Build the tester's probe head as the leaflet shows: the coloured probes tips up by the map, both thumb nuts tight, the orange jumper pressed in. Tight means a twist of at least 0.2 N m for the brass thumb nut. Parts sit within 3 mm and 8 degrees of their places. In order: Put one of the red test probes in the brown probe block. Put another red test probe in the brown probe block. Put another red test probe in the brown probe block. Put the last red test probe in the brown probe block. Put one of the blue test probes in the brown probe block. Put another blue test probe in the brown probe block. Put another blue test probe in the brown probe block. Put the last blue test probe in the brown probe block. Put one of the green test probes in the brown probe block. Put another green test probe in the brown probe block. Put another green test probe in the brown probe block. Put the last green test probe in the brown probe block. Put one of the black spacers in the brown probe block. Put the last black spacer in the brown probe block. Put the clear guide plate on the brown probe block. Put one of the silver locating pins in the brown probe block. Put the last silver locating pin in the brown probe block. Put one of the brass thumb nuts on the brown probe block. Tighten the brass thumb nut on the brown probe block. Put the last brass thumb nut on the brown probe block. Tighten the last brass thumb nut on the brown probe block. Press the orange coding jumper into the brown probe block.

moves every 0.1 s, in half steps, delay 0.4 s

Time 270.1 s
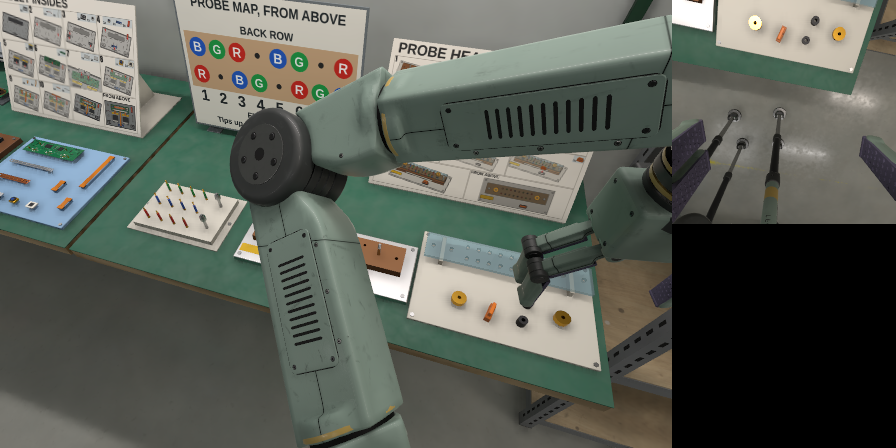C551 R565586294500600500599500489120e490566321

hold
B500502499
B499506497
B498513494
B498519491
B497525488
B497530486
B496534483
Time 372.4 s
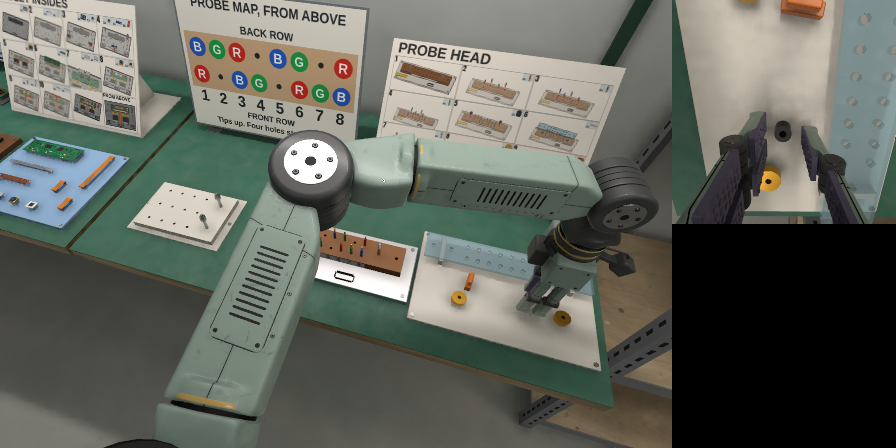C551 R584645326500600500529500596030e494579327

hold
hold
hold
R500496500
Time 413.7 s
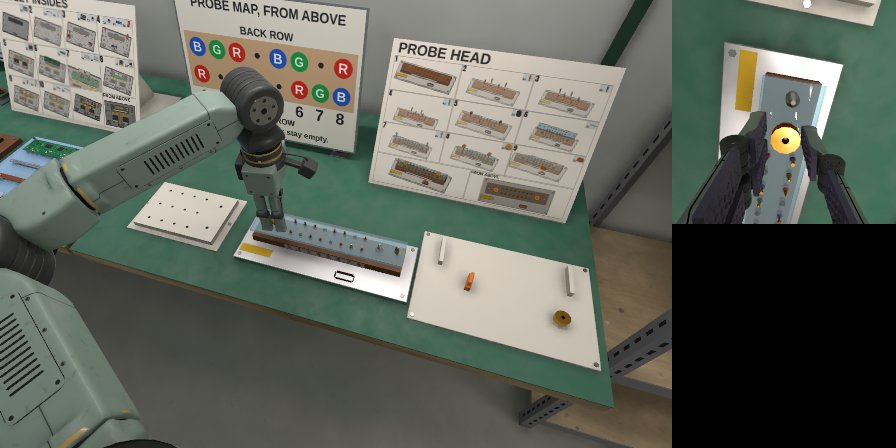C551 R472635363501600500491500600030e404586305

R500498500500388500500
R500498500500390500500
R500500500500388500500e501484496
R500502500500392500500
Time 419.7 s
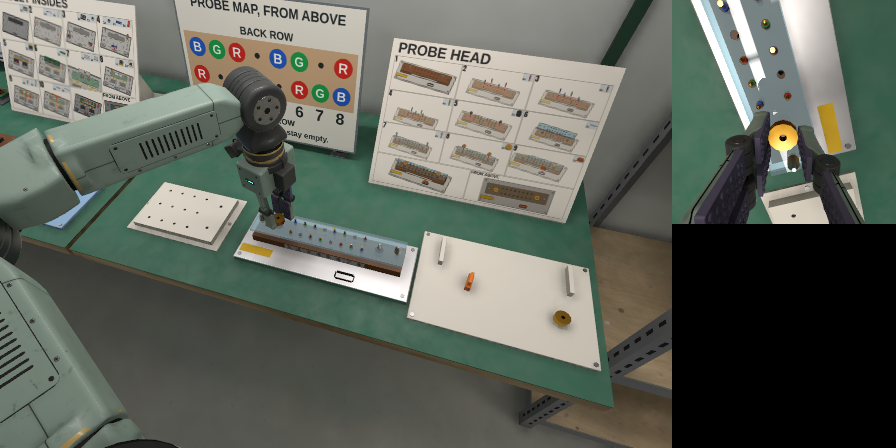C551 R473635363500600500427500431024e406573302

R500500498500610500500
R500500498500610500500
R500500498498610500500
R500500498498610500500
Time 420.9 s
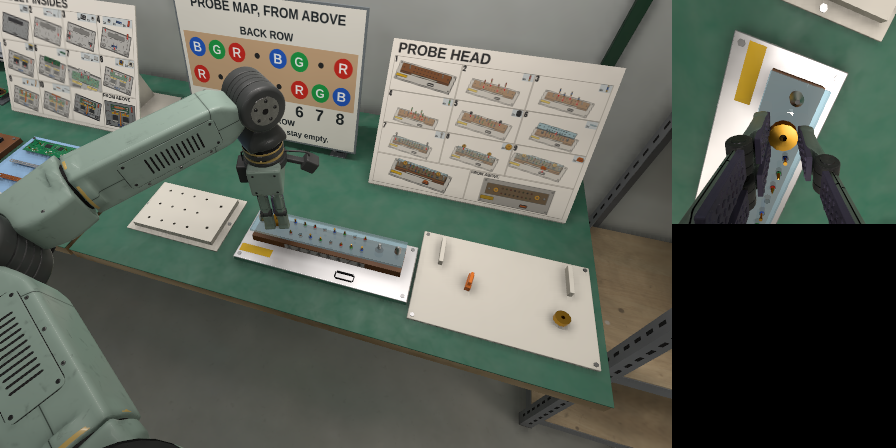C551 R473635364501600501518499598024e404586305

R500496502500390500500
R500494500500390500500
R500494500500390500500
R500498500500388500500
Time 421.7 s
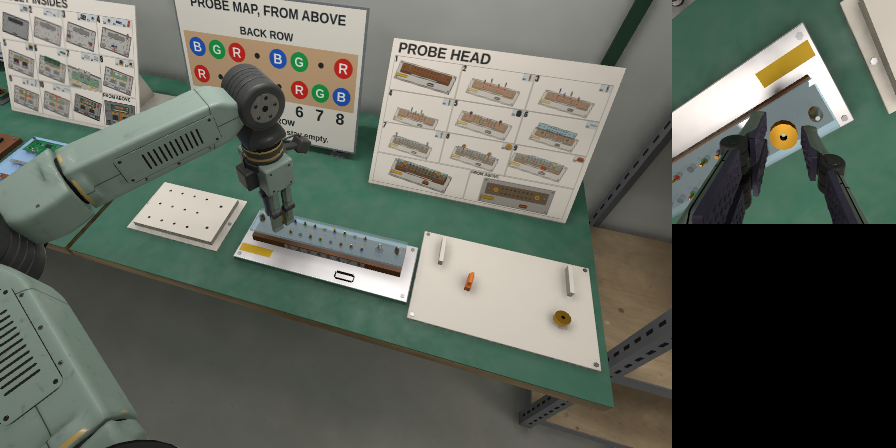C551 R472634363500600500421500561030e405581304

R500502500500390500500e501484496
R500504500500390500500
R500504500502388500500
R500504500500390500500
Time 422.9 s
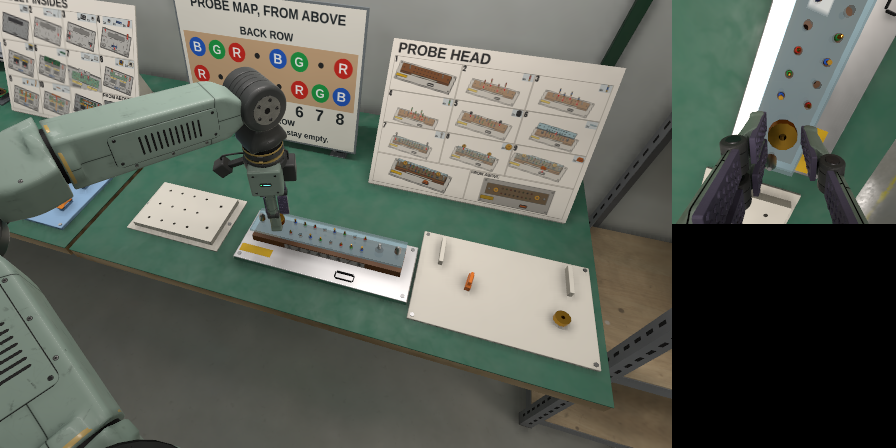C551 R472635363500600500514500401030e408566301

R500500500500592500500
R500500500500612500500
R500500500500610500500
R500500498500610500500
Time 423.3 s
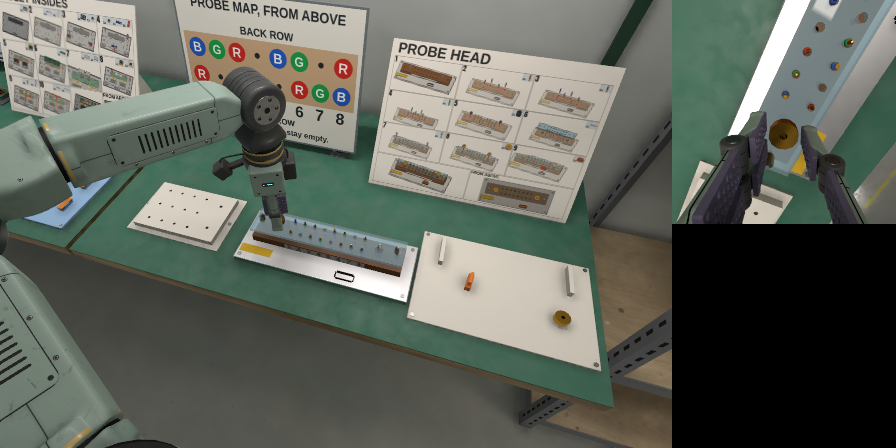C551 R472635363500600500503500400030e407567301

R500500500500610500500
R500500500500610500493
R500500498500612500504
R500500498500612500500
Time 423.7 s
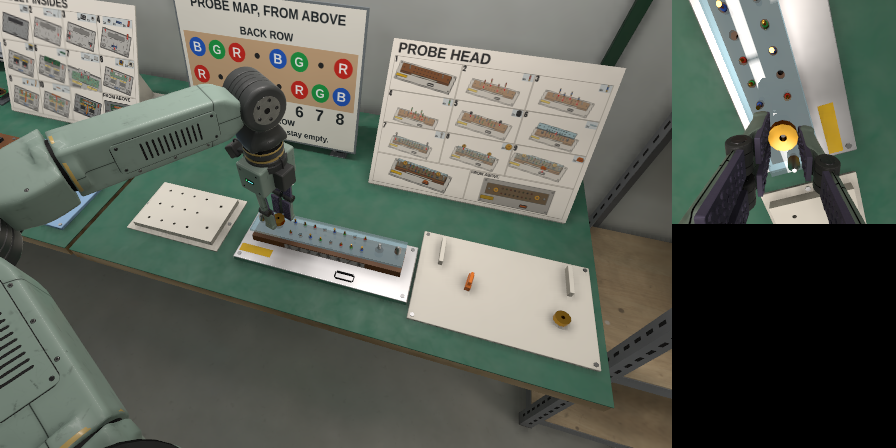C551 R473635364500600500427500431024e406573302

R500498498500612500500
R500498498500610500500e497528505
R500498498500610500500
R500498498498612500500
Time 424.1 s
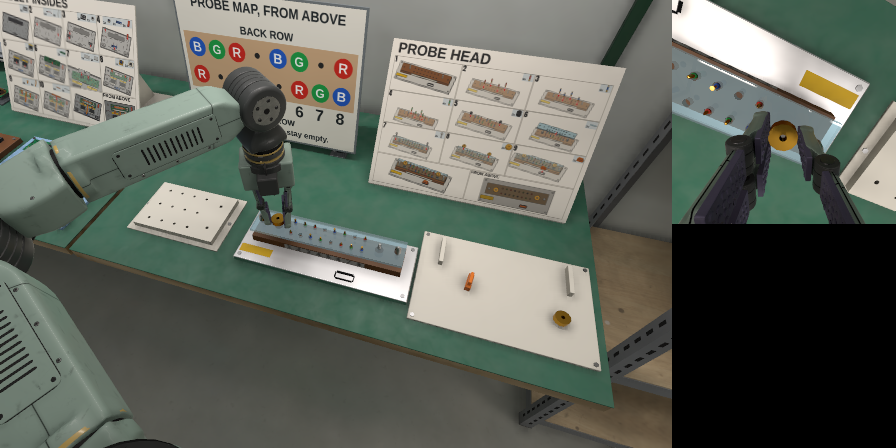C551 R473635364500600500400500508024e405578303

R500498498498612500500
R497498496500612500500
R497498496500610500500
R497498496500608502500
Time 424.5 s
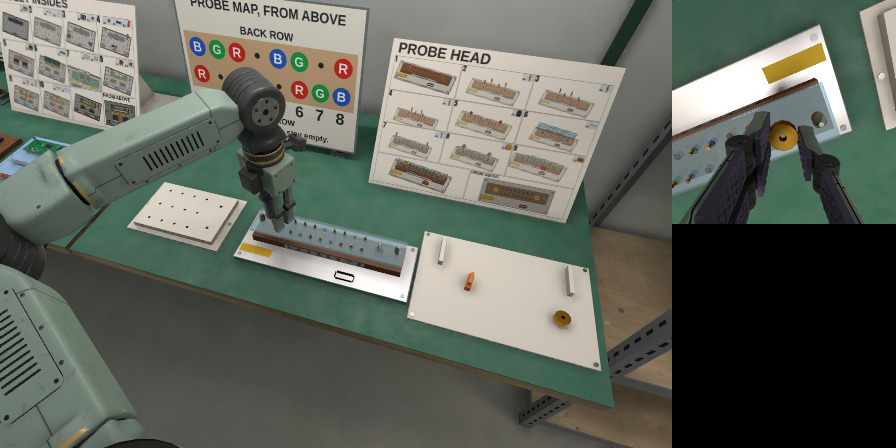C551 R473635364500600500439500579024e405583304

R497498496498594502514
R497498496498520502506
R500498498500436500500
R500498500500396500500
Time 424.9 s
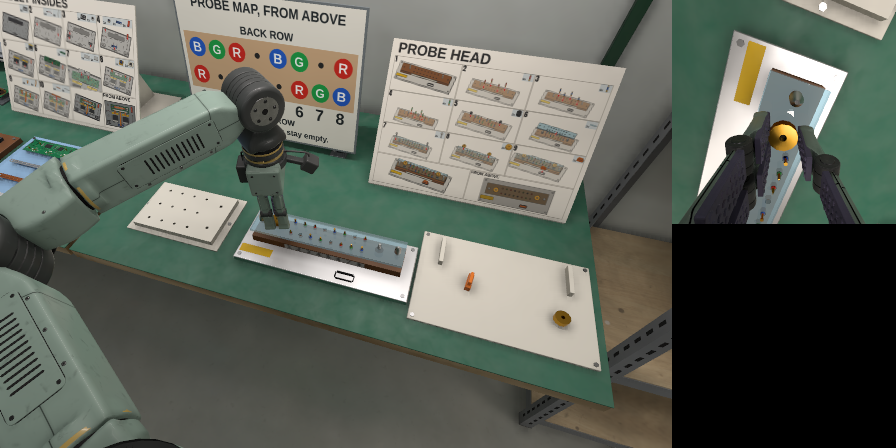C551 R473635364501600501517499599024e404587305

R500496502500388500500
R500496502500388500500e502488500
R500496500500390500500
R500498500500390500500
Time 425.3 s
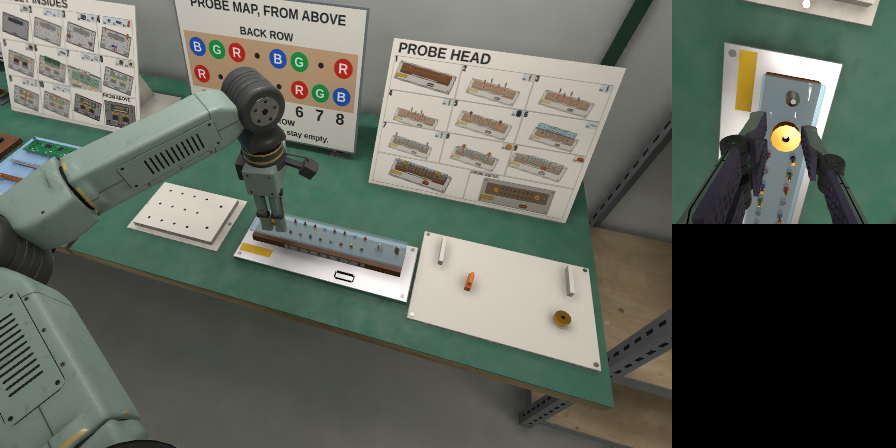C551 R472635363500600500492500600030e404585305

R500498500500388500500
R500498500500390498500
R500500500500390498500
R500502500500390500500
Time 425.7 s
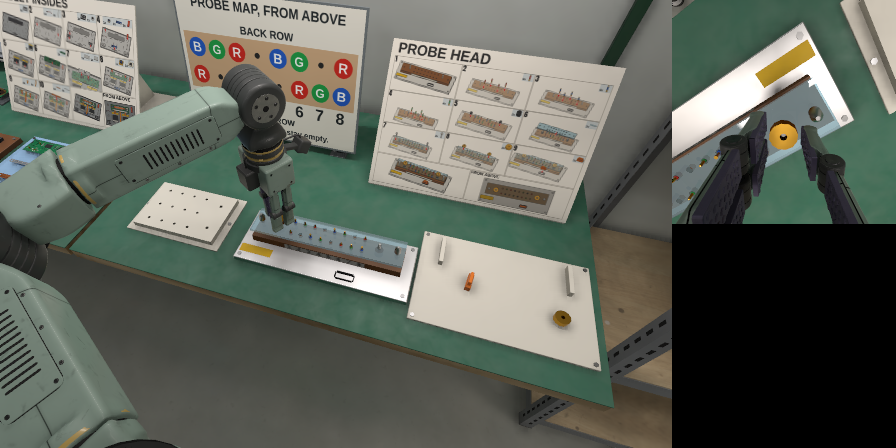C551 R472634364500600500421500561030e405581304

R500502500500388500500
R500504498500388500500
R500504500500388500500
R500504500500390500500e505480497
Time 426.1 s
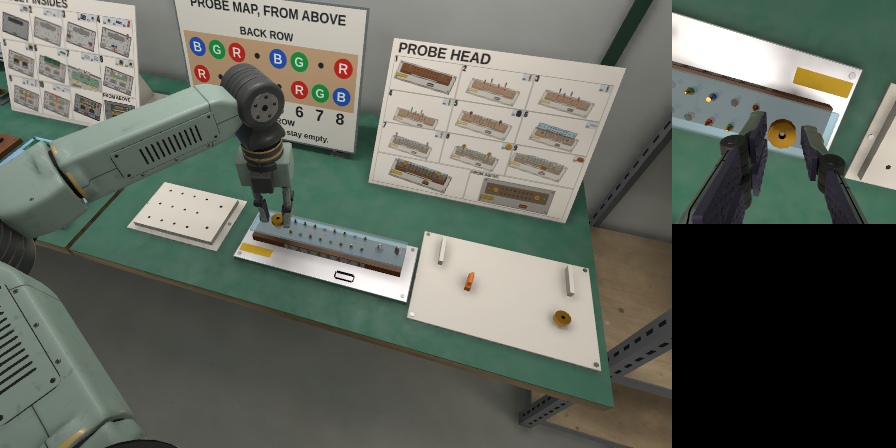C551 R472634364500600500402500482030e405577303

R500502500500388500500
R500500500500386500500
R500500500500406500488
R500500500500484500500
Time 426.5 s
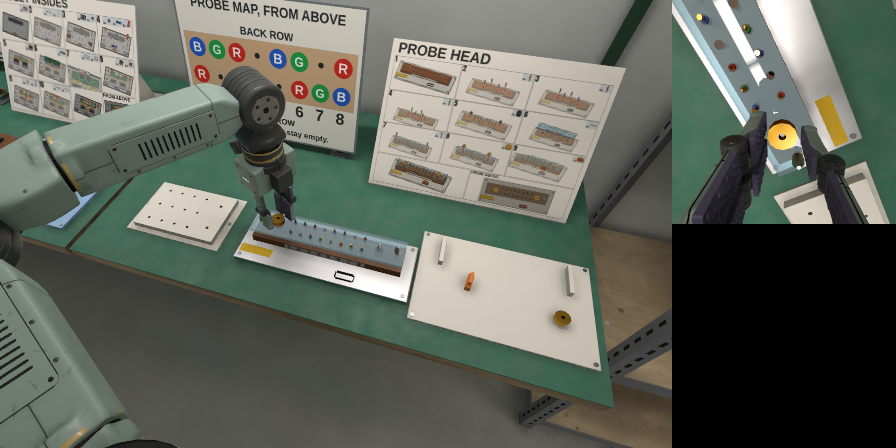C551 R472635363500600500447500415030e406571302

R500500500500566500500
R502498498500604500500
R502498498500610500500e491532506
R500498498500614500492
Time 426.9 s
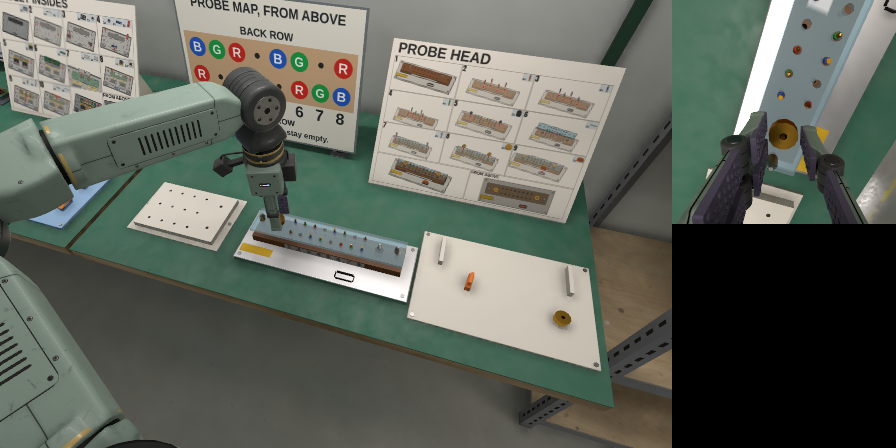C551 R472635364500600500499500400025e407567301

R500498498498612500500
R500498498500612500500
R498498498500610500500
R498498498500612500504
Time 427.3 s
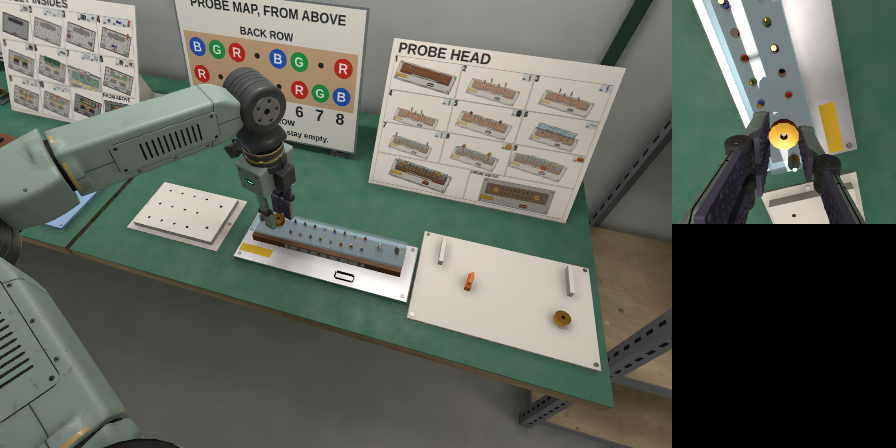C551 R473635364500600500428500431024e406573302

R498498498500612500500
R498498498500612500500
R498498498498610502500
R498498498498612502500
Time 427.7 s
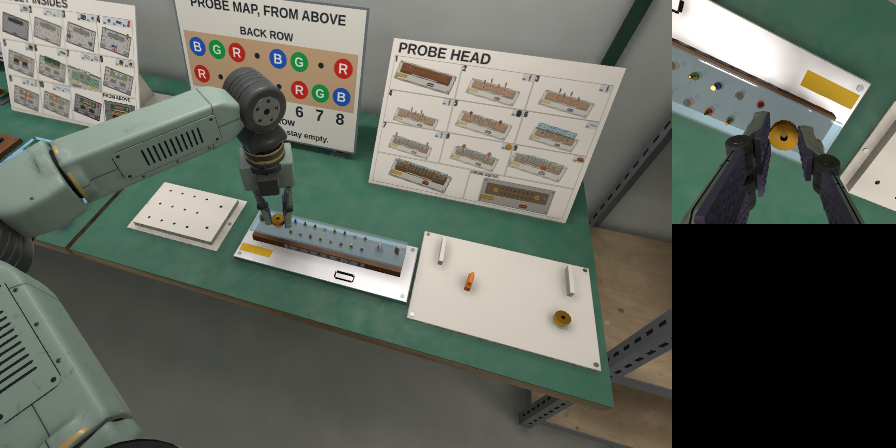C551 R473635364500600500400500507024e405578303

R498498498500612500500e496526503
R498498498500610500500
R498498498500612502500
R498498498500610502500
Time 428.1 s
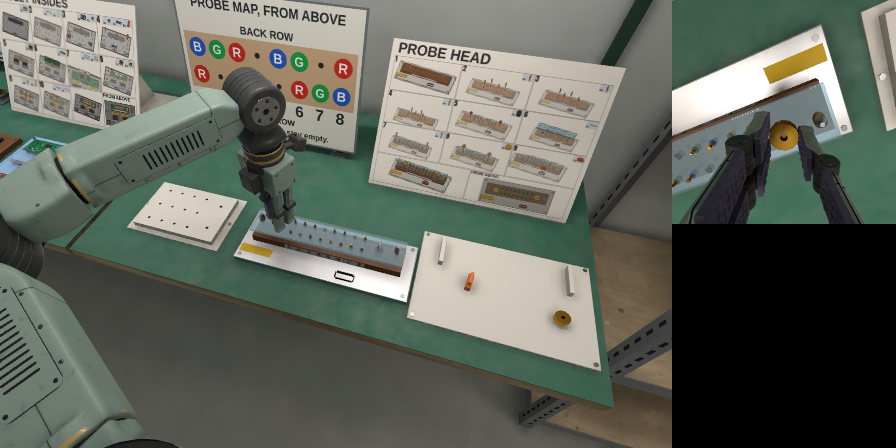C551 R473635364500600500439500579024e405582304

R498498498500596500515
R498498498500518500506
R498498498500436500500
R500498500498396500500
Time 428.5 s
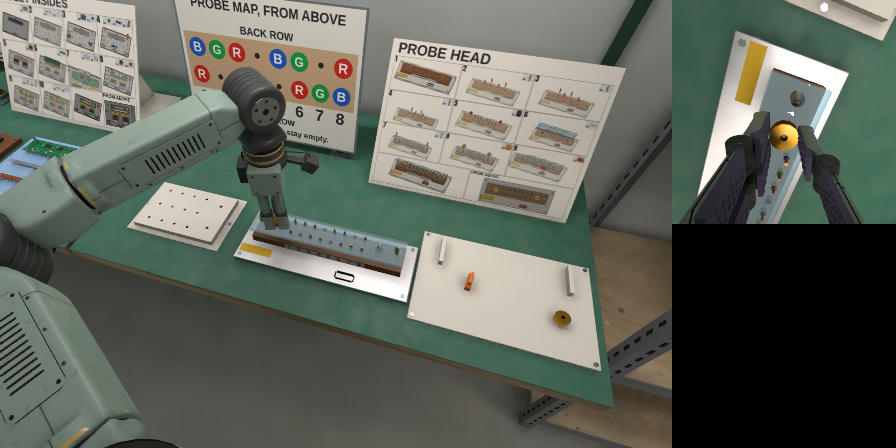C551 R473635364500600501518499598024e405587305

R500496500498390500500
R500496500500388500500e502488500
R500496500500390500500
R500496500500388500500
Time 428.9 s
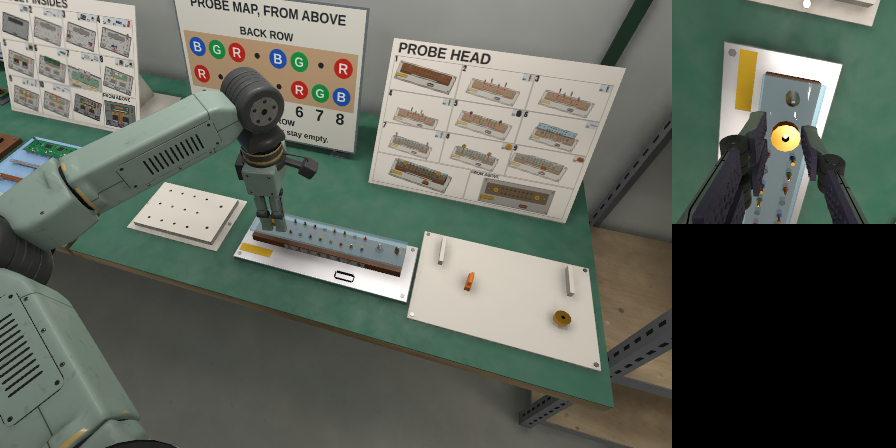C551 R472635363500600500492500600030e404585305

R500498500500390500500
R500500500500390500500
R500500500500388500500
R500502500500388500500
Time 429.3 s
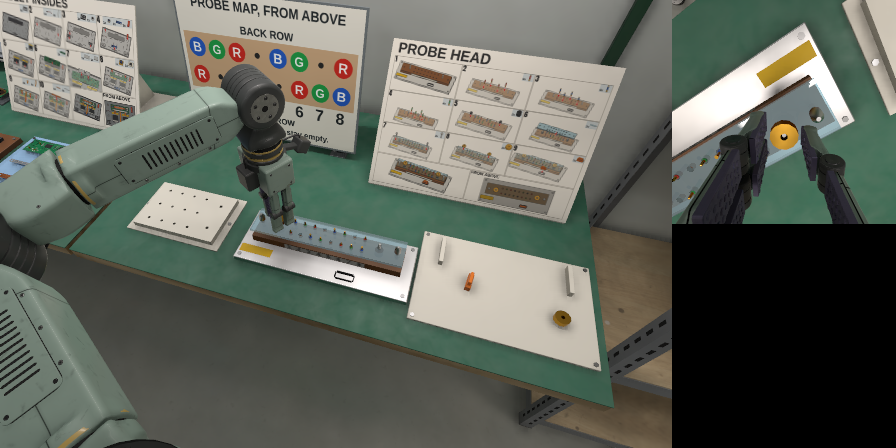C551 R472634363500600500420500560030e405582304

R500502500500390500500
R500504500500388500500
R500504500500390500500
R500504500500390500500
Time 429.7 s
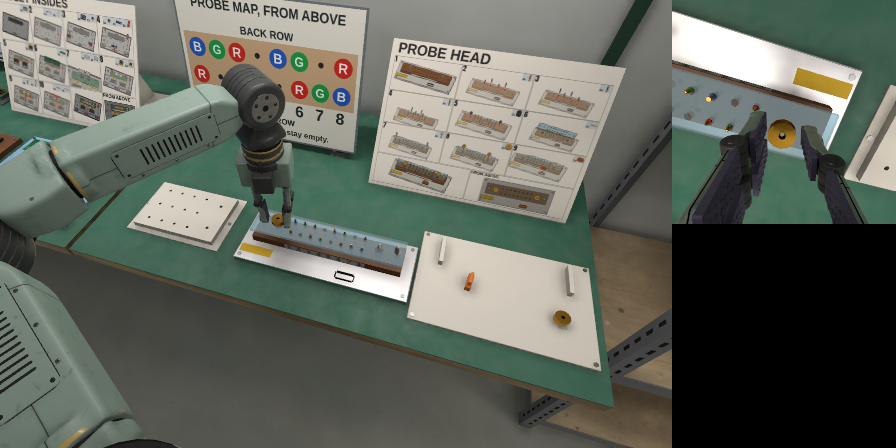C551 R472634363500600500402500482030e405577303

R500502500500388500500e505478495
R500500500500388500500
R500500500500400500500
R500498500502438500500
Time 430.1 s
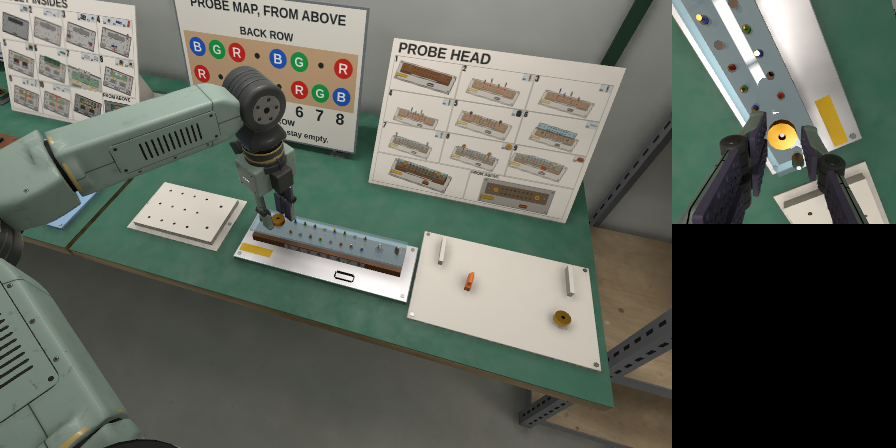C551 R472635363500600500447500415030e406571302

R500500500500478500500
hold
R500500500500500500500
hold
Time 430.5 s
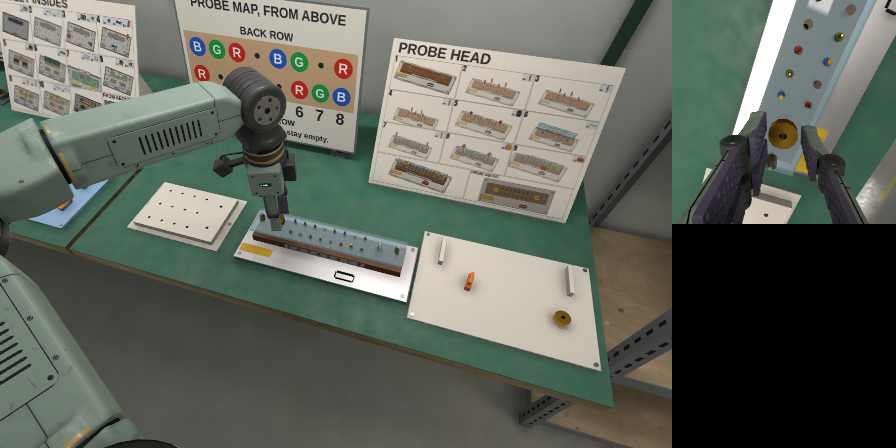C551 R472635363500600500514500401030e408566301

hold
R500500502500546500488
R500500500500594500500
R500500500500608500500
